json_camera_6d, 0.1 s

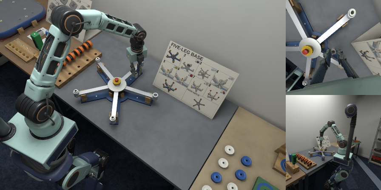R -40 -131 1262, -5 59 81, 87 -38 33, 20. Base. Camera 1091, 4 -59 -80
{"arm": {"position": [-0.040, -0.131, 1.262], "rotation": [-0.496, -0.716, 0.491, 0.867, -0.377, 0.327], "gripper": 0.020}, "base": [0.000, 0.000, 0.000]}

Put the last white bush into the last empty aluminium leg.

{"arm": {"position": [0.007, -0.096, 1.237], "rotation": [-0.497, -0.712, 0.497, 0.867, -0.379, 0.323], "gripper": 0.000}, "base": [0.000, 0.000, 0.000]}
